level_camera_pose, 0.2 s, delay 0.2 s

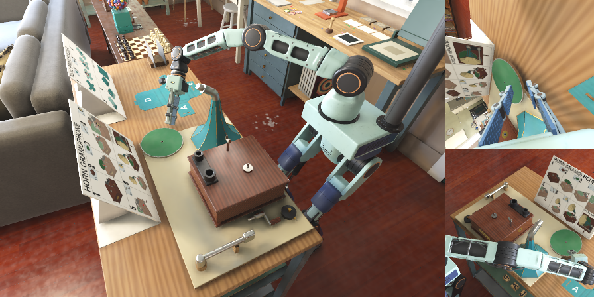R -217 744 891, -16 70 -70, 17 71 68, 36. Base. Camera 794, 1 72 69, 100 -1 0
R446686473484570430517571568036 B500500500

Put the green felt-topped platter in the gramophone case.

R446689470483571431516571569036
